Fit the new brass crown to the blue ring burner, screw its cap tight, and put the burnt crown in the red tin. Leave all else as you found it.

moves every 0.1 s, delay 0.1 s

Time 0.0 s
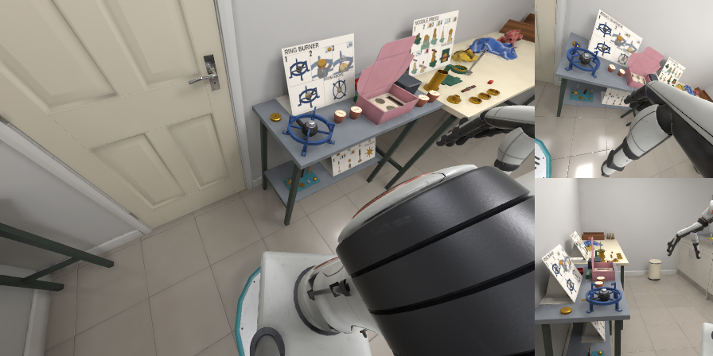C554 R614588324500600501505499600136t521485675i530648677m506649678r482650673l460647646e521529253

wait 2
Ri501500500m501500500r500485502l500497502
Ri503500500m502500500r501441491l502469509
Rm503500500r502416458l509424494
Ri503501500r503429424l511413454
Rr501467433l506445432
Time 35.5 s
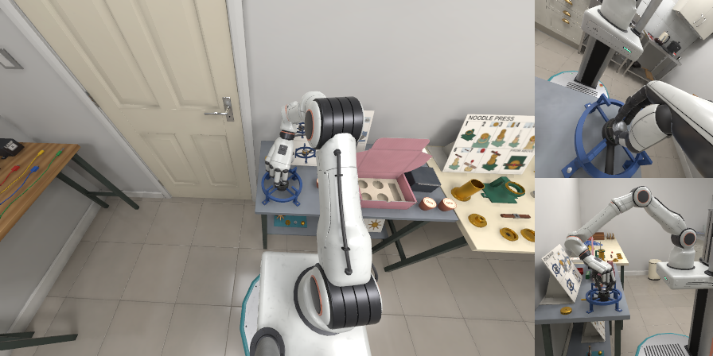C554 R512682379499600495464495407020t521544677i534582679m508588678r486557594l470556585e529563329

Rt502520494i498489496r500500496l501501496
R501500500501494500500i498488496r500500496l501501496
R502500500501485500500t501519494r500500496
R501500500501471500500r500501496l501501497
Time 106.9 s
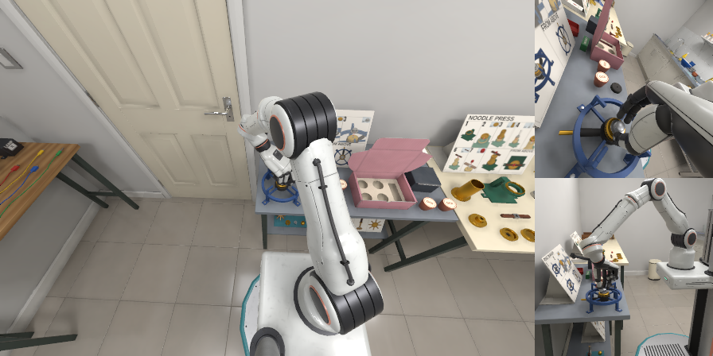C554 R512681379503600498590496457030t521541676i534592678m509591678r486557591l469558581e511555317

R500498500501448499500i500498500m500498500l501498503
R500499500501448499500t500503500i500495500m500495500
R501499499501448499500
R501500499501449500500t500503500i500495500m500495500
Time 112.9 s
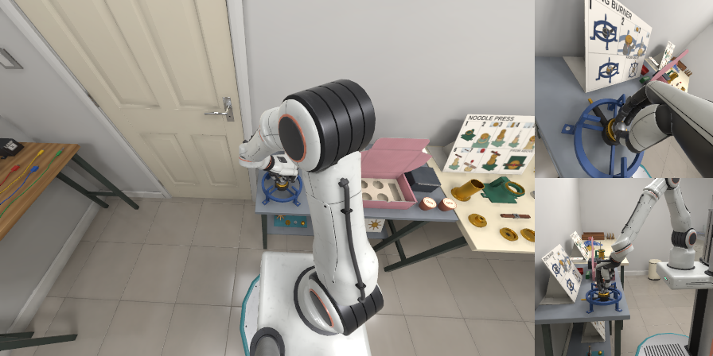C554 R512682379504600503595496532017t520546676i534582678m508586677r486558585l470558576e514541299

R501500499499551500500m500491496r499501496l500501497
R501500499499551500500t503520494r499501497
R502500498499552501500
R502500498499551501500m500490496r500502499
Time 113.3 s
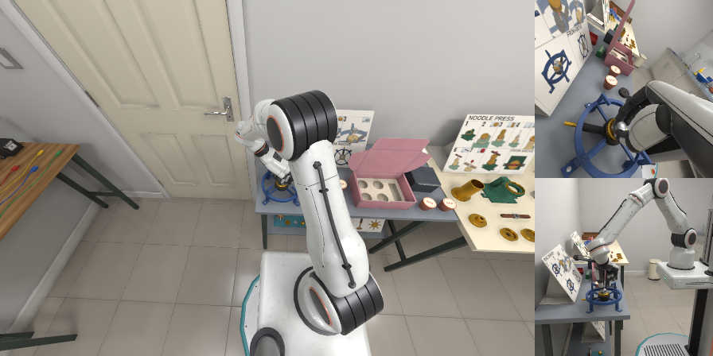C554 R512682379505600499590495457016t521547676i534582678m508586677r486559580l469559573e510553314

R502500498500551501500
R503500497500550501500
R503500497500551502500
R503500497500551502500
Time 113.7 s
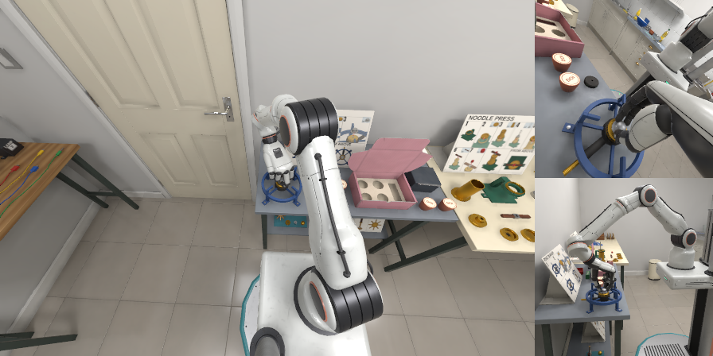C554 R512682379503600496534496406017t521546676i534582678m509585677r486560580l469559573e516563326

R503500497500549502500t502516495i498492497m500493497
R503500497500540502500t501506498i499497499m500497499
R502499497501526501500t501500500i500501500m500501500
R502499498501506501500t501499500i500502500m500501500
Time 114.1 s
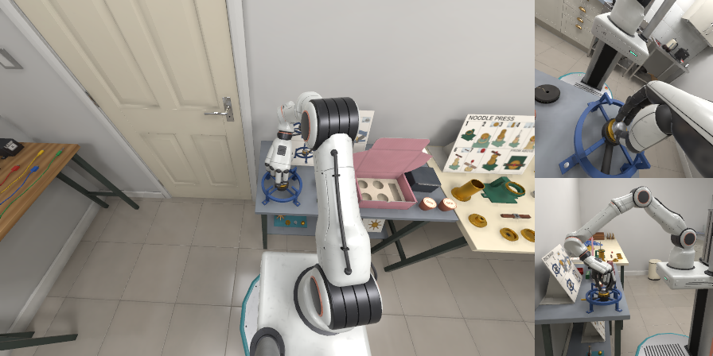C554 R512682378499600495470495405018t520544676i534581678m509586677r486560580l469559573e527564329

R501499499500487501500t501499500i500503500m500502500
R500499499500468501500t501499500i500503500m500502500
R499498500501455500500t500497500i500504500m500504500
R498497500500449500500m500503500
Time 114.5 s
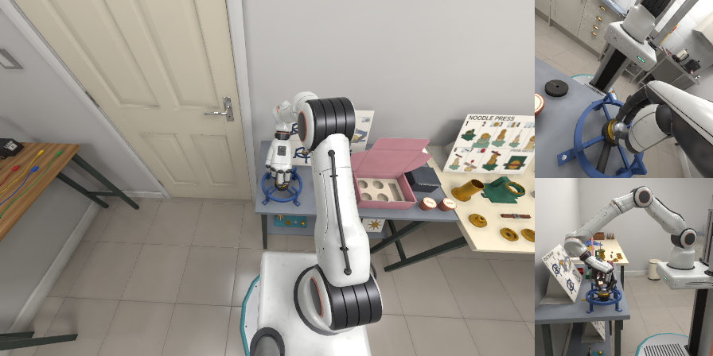C554 R512682378499600496497496400024t522542677i534585678m509588677r486560580l469559573e525564328

R498497500500447499500m500501500
R499498500500447498500t500501500i500504500r500499502l500499502
R499498500500448498500i500504500m500501500r500497509l501497508
R499498500500447499500l500499506
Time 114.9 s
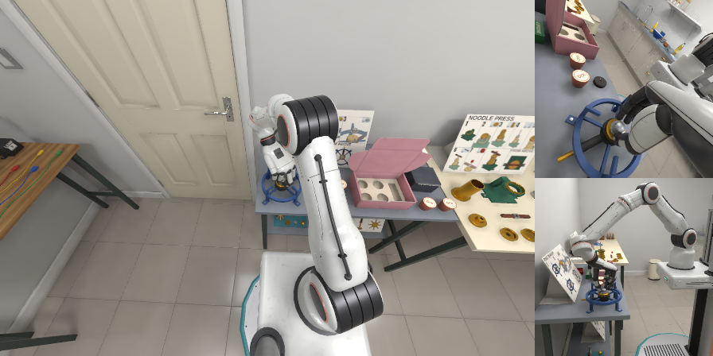C554 R512681378501600497568497426028t521540677i534589677m509590677r486559581l469558574e514560323

R499498500501448499500r500499505l500499503
R499498500501449499500r500500503l500500502
R499498499501448499500t500503500i500499501m500499501r500500506l501498506
R500499499501448499500t500505500i500497501m500496501
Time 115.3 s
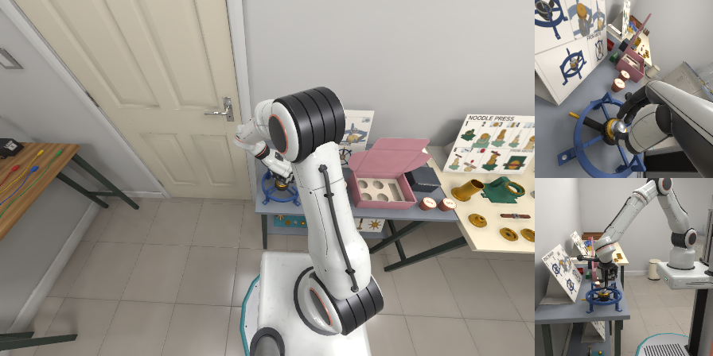C554 R512681379503600499600497494029t522541677i534591678m509592677r486557589l469556580e510549310

R500500499501448499500t500505500i500496500
R500500499501448500500t499500500i500494500m500494500
R501501498501450500500t499499500i500494500m500494500
R501501495501459500500i500495500m500494500
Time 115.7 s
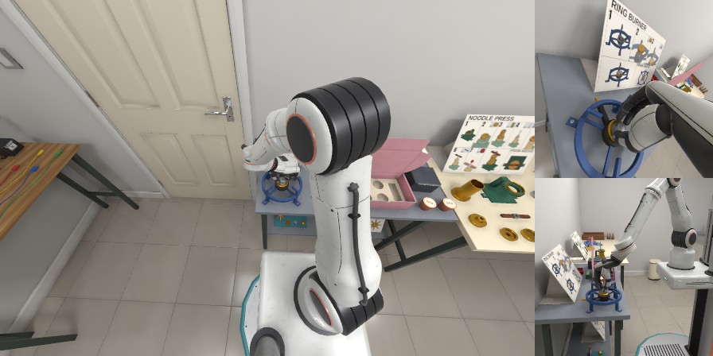C554 R512682380503600503576496565023t522542677i534586678m509586678r486557594l470555585e516539297

R500501495500472500500i500494499m500494499
R500500497500486500500i500494499m500499499
R500500498501495501500t500504499i500499500m500497499
Rt500512497i499497499m500494498r500500498l501501498
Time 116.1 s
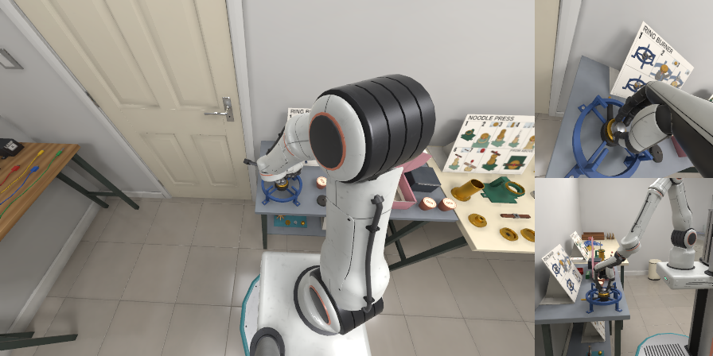C554 R512682379502600504549496587020t522541677i534580678m509584679r486557594l470555585e522535291

R499499498t501520495i498493497m499490496r500500496l501501496
R499499499500501500500t502527491i497488495m499486493r500500496
R499499499500508500500t502531489i497485494m499483492r500500496l501501496
R500499500500517500500t502531489r500500496l501501496
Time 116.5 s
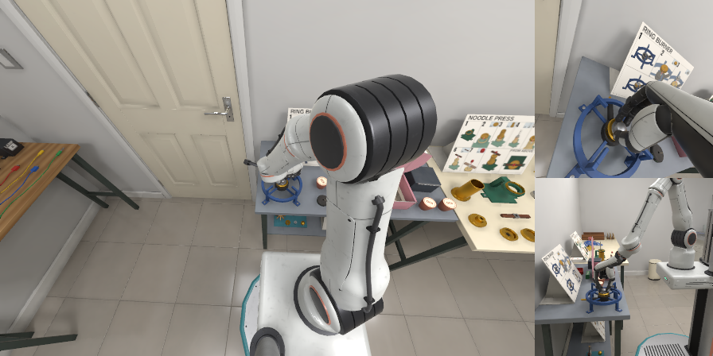C554 R512682379502600504550495586017t522544677i534581678m509583679r486557590l470556581e522535290

R500499500500531500500m499482492r500500496
R500499500500544500500t503531489r500501496l500501497
R500499500500550500500r500501496l500500497
R499500499500552500500
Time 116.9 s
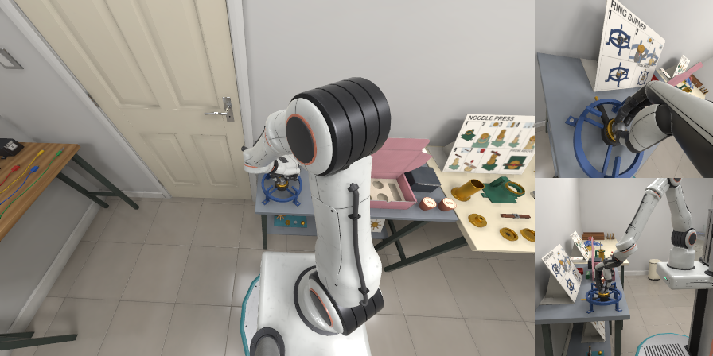C554 R512682379504600503586495550016t521545677i534580678m509584679r486558585l470558577e516539296

R499500499499552501500t504531489r499501496l500501497
R500500499499552501500
R500500499499551501500
R501500499500551501500m499481491r500502498l500501498
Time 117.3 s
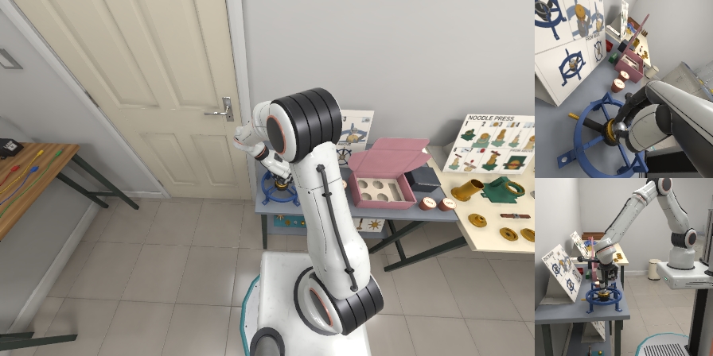C554 R512682379505600499597495475016t521545676i534580678m509584679r486559581l469558574e509550311

R501500498500551501500
R501500498500552502500
R501500498501551502500
R502500498501551501500
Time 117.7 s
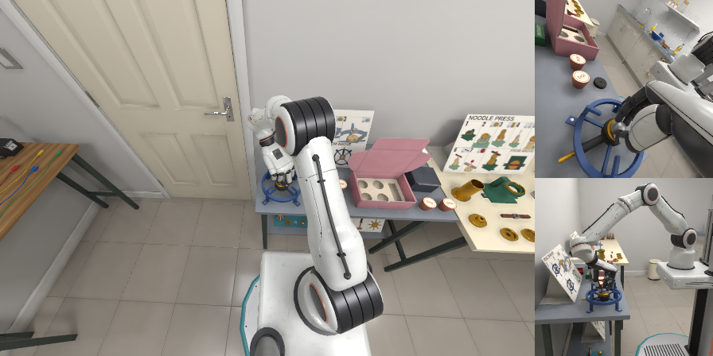C554 R512682378503600496552495415016t522545676i534580678m510584679r486560580l469559572e513561324

R502500498501552501500
R503500498501549502500t503525492i497489496m498486494
R503499498501540502500t501510498i499496499m499494498
R502499498501527501500t501500500i500501500m501500500
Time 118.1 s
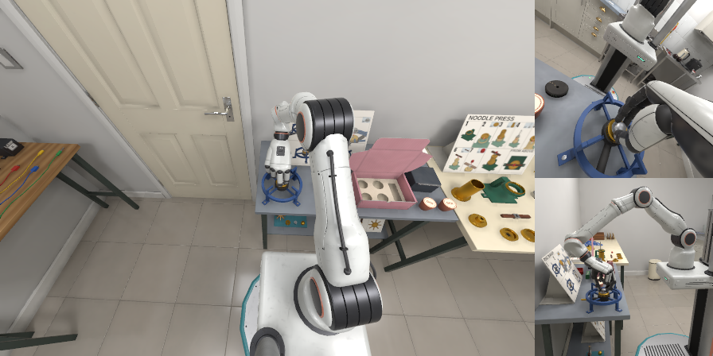C554 R512682378500600495481496402016t521544677i534579677m509584678r486560580l469559572e524564329

R501499499501507501500t502499500i501503500m501501500
R500499500500488501500t503499499i500504500
R500499500500471501500t501499499i500503500m500501499
R499498500500458500500t500496500i500506500m500505499r500499501l500499501
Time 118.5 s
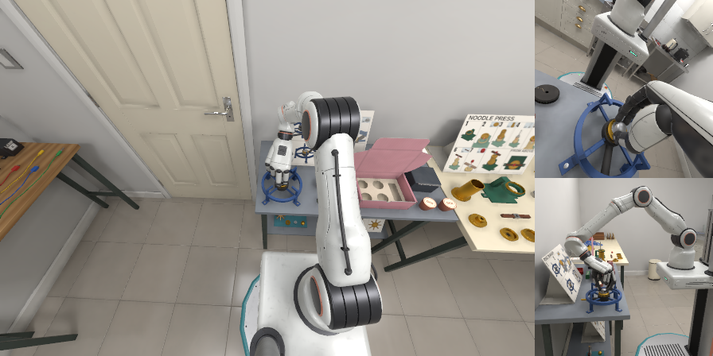C554 R512682378499600495479495402021t522542676i534582677m510586679r486560580l469559572e527563328

R498497500500452500500t500495500i500508500m499507499r500500505l501498505
R498497500500451499500t500497500i500507500r500498505l500498504
R499498500500450499500t500501500m499502500r500498510l501498508
R499499500500450498500t500504500m500499500l500499505
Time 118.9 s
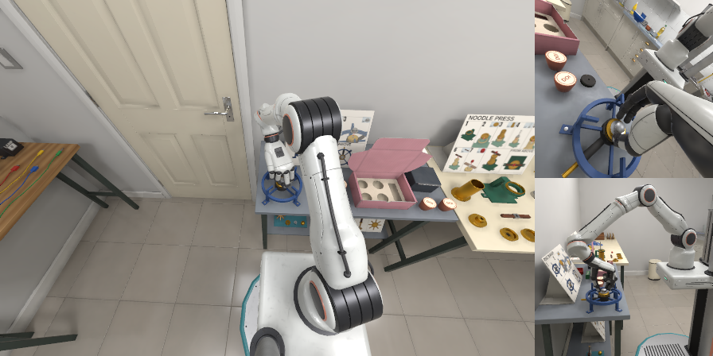C554 R512681378500600496548497413033t522538676i534590677m509593678r486559585l469557576e517562326

R499499500500451498500r500499506l501500505
R499499500500450499500m500499500r500500503l501500502
R499498499501451499500r500500503l501500502
R499498499501450499500t499501500m500498500l501499503
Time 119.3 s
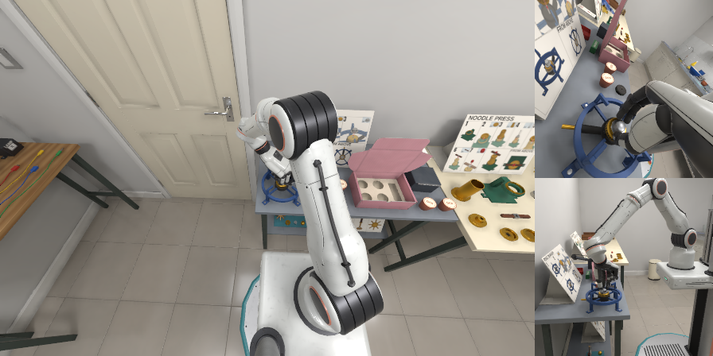C554 R512682379503600498595497468029t522541676i534591677m509592678r486557592l470556582e511554316

R500498499501451499500t499504500i499497500m500495500
R501499499500451499500m500495500
R501500499500451499500t500504500i500497500m500495500
R500501498501453500500t500499500i500497501m500499500
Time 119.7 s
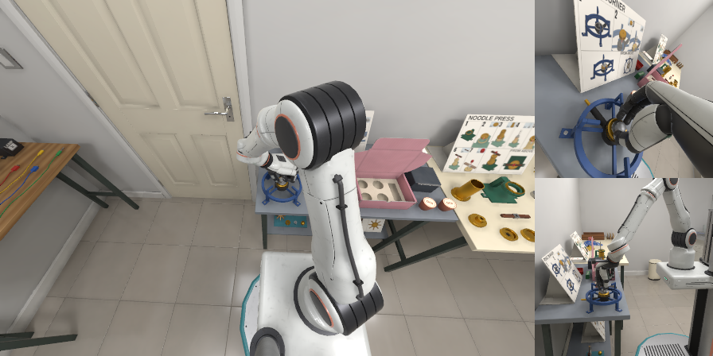C554 R512682379504600501592496539023t521544677i533588678m509587678r486557594l470555585e513543302

R500501497501462501500i500497501
R501500497501474500500i500496500
R501499498501486500500i500494500
R500499499i500494500
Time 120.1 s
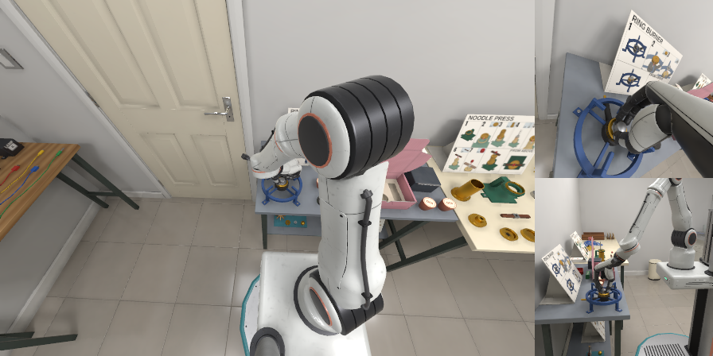C554 R512682379503600503561496579022t522542677i534584678m509587678r486557594l470555585e519537293

Rt500501500i500499500m500499500
R501500499500500500500t501511498i499495498m500494498r500500498l500500499
Rt502522493i498491495m499489495r500500496l500500496
R501499499500501500500t502526491i497488495m499487494r500500496l501500496
R501499500501509500500t501520494i498490496m499490496r500500496l501501496
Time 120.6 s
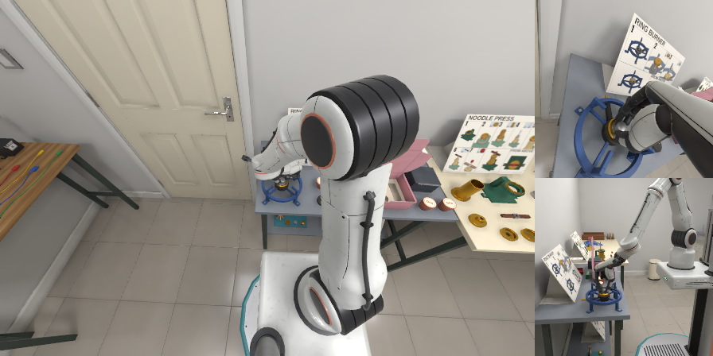C554 R512682379503600503560496580018t522545676i534582678m509586678r486557592l470556583e520536292

R501499500501518500500r500500496l501501496
R501499500500522500500t502522493i498489496m500489495r500500496
R501499500499523500500t504525491i497489496m500487494r499501496l500501497
R501499499499523500500t506528490i497489496m499485493r499501496l500501497
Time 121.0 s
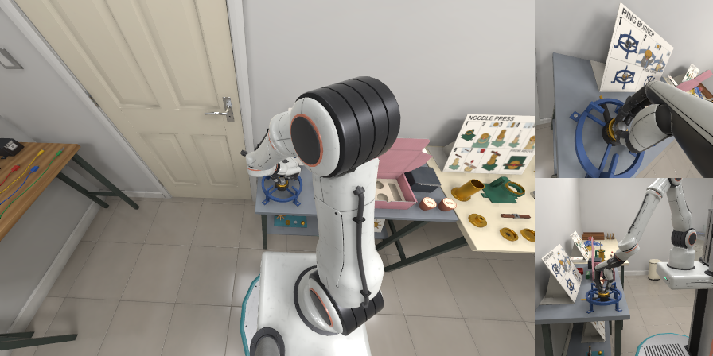C554 R511682379503600504576495565016t519546676i534580677m509586678r486557587l470557578e517538295

R501499498500523500500m499484493r500501496l500501497
R502499498500518500500t508528491r500501496l500501497
R502500497499512500500t507527491m499482492r500501497l500501497
R502500496499509501500
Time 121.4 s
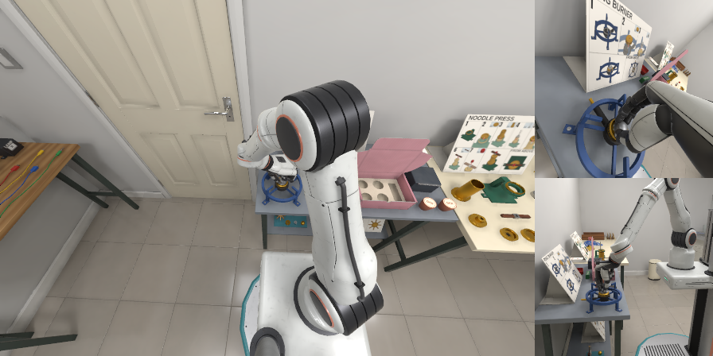C554 R511682379504600502592495538014t521548675i533578677m510588678r486558582l470558574e513542300

R501499498500497500500r499502498l500501499
R501499498t502526491i498489496m498479491
hold
hold
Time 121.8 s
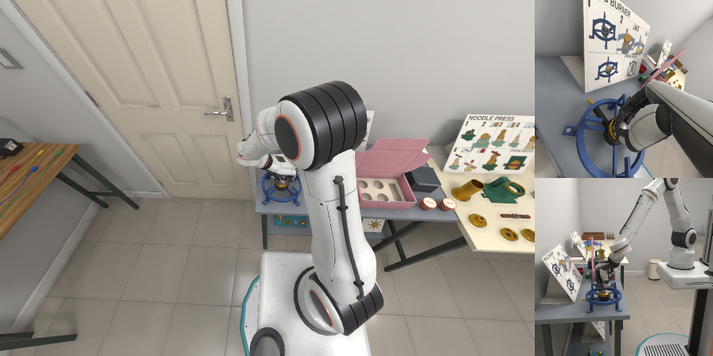C554 R511682380504600502593495538013t523549675i533578677m510588678r486560580l469559572e512543301

hold
R503499497500507500500i498491497m498479491r500501499
R504499496500513500500
R503499495500516500500
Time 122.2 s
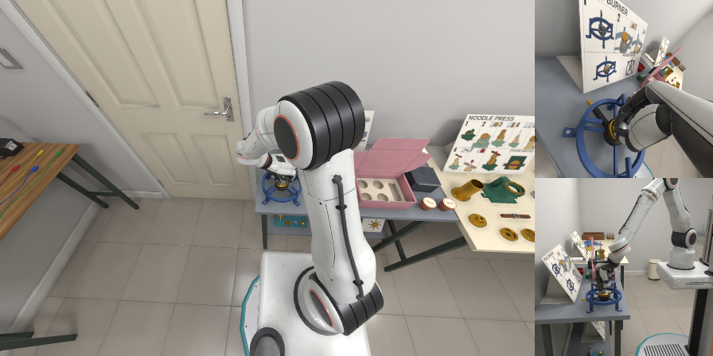C554 R511682380504600502595495531012t523549676i533576677m509588679r486560579l469559572e512543301

R503500495500516500500
R503500495499515500500
R503500495499514500500
Rt501526490i498494497m500478490
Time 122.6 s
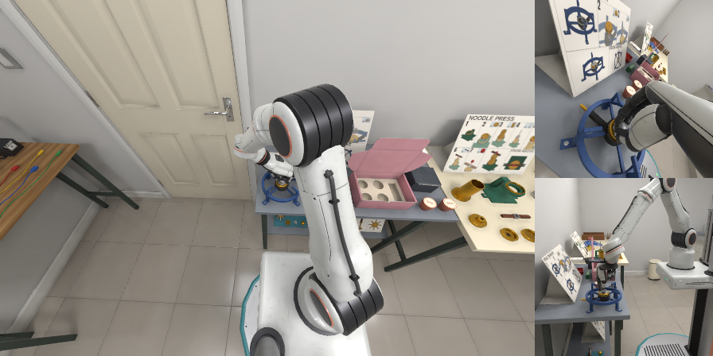C554 R511682380504600501599495511012t522549676i534575677m508588679r486561579l469559572e511546305

R502500494499504500500
hold
Rt497524491m498477489
R501499499500500500500
